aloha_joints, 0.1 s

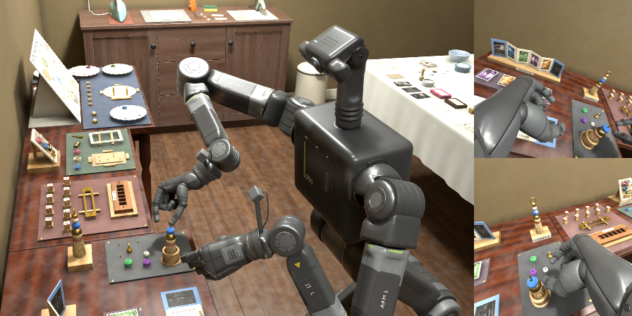R joints 113 44 -119 139 -148 81 -17, 455 -122 910, 42 48 -77, 74 -67 -1, 14, tips 15 26 124, 15 67 126, 7 43 74, -10 40 66, -22 39 59. L joints 26 25 -17 142 27 -84 84, 436 84 954, 28 -77 -57, -94 -35 0, 27, tips 15 -18 124, 15 -75 125, 6 -44 75, -10 -40 66, -21 -39 59. Torso joints 221. Base. Camera 713 970 1708, -33 -81 -48, -93 36 4
[0.448, 0.432, -0.300, 2.485, 0.475, -1.470, 1.465, 0.28, 0.015, -0.018, 0.124, 0.015, -0.075, 0.125, 0.006, -0.044, 0.075, -0.010, -0.040, 0.066, -0.021, -0.039, 0.059, 1.972, 0.764, -2.079, 2.429, -2.577, 1.418, -0.292, 0.15, 0.015, 0.026, 0.124, 0.015, 0.067, 0.126, 0.007, 0.043, 0.074, -0.010, 0.040, 0.066, -0.022, 0.039, 0.059, 0.221, 0.000, 0.000, 0.000]

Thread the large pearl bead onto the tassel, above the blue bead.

[0.447, 0.427, -0.298, 2.485, 0.474, -1.473, 1.461, 0.27, 0.015, -0.018, 0.125, 0.016, -0.076, 0.126, 0.006, -0.044, 0.075, -0.010, -0.040, 0.066, -0.021, -0.039, 0.059, 1.979, 0.901, -2.146, 2.339, -2.674, 1.103, -0.499, 0.14, 0.016, 0.027, 0.124, 0.015, 0.067, 0.126, 0.007, 0.044, 0.074, -0.010, 0.040, 0.066, -0.022, 0.040, 0.059, 0.222, 0.000, 0.000, 0.000]
